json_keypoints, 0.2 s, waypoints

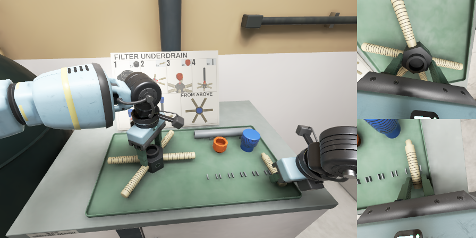R 450 -322 20, 36 -1 -93, -1 -100 1, 26. L 551 40 54, 0 0 -100, -86 52 0, 68. Base. Head -6 37. Camera 213 -9 430, 80 -8 -60, -10 -100 0
{"right": {"points": [406.4, -321.1, 132.0, 450.2, -299.1, 20.0, 449.7, -345.6, 20.3]}, "left": {"points": [550.8, 40.4, 174.4, 513.7, 63.0, 54.3, 588.7, 17.8, 54.6]}, "base": [0.0, 0.0, 0.000], "head": [-0.099, 0.641]}

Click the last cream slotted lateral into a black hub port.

{"right": {"points": [406.6, -320.1, 131.9, 450.2, -306.1, 19.8, 449.9, -338.6, 20.4]}, "left": {"points": [550.8, 40.4, 174.5, 518.4, 60.2, 54.4, 583.9, 20.7, 54.6]}}
